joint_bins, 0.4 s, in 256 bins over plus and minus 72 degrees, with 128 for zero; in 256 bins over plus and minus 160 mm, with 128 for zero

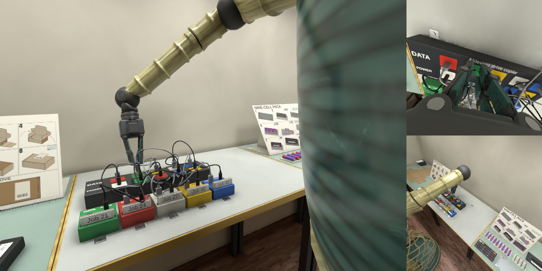R joints 103 26 43 83 -52 -61 -125, 780 -162 876, -27 10 -96, -35 -94 0, 15. Torso joints 754. Base. Camera 153 178 1096, 65 -74 -20, -75 -66 -2

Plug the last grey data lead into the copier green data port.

127 128 128 127 128 128 127 0 128 128 128 128
